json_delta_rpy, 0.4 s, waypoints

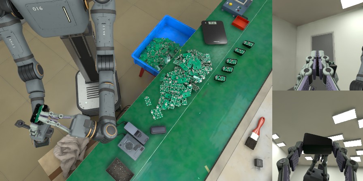R 548 -66 488, -16 39 91, 90 -32 29, 66. L 564 -30 532, -30 -81 50, -94 34 0, 3. Camera 763 239 1135, -37 7 -93, 17 99 1

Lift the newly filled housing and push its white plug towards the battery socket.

{"right": {"position": {"x": -0.1, "y": 0.3, "z": 0.3}, "grip": 0.53}, "left": {"position": {"x": -0.2, "y": -0.4, "z": 0.7}, "grip": 0.12}}
